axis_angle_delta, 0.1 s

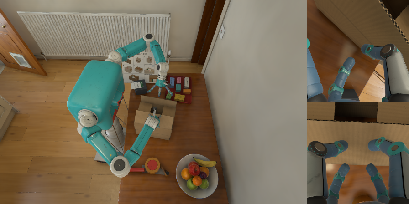R 410 -84 1016, 1 54 -84, 72 -59 -37, 44, tips 0 -29 123, 29 0 123, 0 29 123, -29 0 123. L 409 145 1024, 0 -49 -87, 1 -87 49, 19, tips 0 16 123, 96 0 109, 0 -16 123, -90 0 114. Base. Camera 491 -665 2129, -9 55 -83, 98 17 1

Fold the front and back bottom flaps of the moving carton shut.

right position: 0.0 0.6 0.6; rotation: -0.97 0.24 -0.03 1.1; gripper: 4.4; thumb: 0.0 -0.1 0.0; index: 0.0 0.0 0.0; middle: 0.0 0.1 0.0; ring: 0.0 0.0 0.0
left position: 0.1 0.0 0.7; rotation: 0.99 0.12 0.02 1.4; gripper: 1.8; thumb: 0.0 0.0 0.0; index: 0.0 0.0 0.0; middle: 0.0 0.0 0.0; ring: -0.3 0.0 -0.3
base: 0.0 0.0 0.0
